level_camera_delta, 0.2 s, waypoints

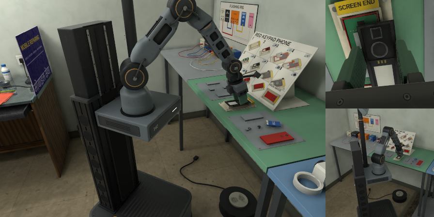R 352 495 976, 33 94 7, 22 0 -98, 44. Base. Camera 540, -3 48 88, 100 6 0

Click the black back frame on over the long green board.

R500500501500500500491 B500500500
